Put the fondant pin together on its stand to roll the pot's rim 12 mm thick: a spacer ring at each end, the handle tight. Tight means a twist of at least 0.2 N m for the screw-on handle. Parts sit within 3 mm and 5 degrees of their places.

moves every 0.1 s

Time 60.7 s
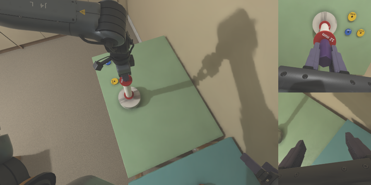C568 R607639236499580560591525468094e601542131 L480632323500600500484500599025e413537308 E519569

L500500500500554500500
L500500500500554500500
L500500500500554500500e503490496
L500500500500554500500
L500499499500554500500
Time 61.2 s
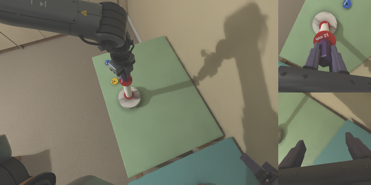C568 R607640236499580560591525468094e601542131 L480632323500600500576500565025e415532306 E519569

L500499499500554500500
L500499500500554500500e500499500
L500499500500554500500
L500499500500554500500e499503501
L500499500500554500500
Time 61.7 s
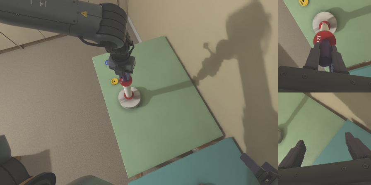C568 R607640236499580560591525468094e601542131 L480632323500600500595500468025e415531305 E519569

L500499500499554500500
L500499500499554500500e500499500
L500499500500554500500
L500499500500554500500
L500499500499554500500e499503501
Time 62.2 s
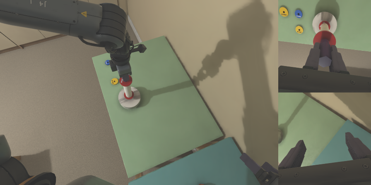C569 R607640236499580560591525468094e601542131 L480633323500600500521500402025e416530305 E519569

L500499500500554500500
L500499500500554500500e499501500
L500499500500554500500e499500500
L500499500500553500500
L500499500500550500500
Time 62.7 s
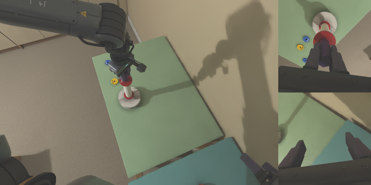C569 R607640236499580560591525468094e601542131 L480633323500600500428500431025e415531305 E519569

L500499500500532500500
hold
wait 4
L500498501
hold
hold
